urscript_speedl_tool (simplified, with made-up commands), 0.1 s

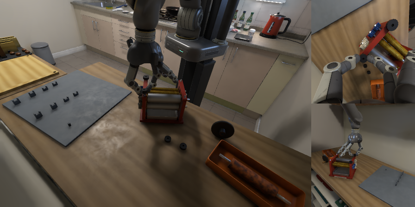R -23 314 455, 0 100 0, 82 1 57, 17, tips 0 -20 174, 30 123 158, 0 20 177, -30 127 154. Base. Camera 480, 4 65 76, 100 -7 0

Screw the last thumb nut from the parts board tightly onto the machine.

speedl(in_tool([0.005, 0.000, 0.002, 0.01, -0.01, 1.38]), a=5)
rq_move(252)
set_thumb([0.000, 0.000, 0.000])
set_index([0.000, 0.000, 0.000])
set_middle([0.000, 0.000, 0.000])
set_ring([0.000, 0.000, 0.000])
set_base([0.000, 0.000, 0.00])
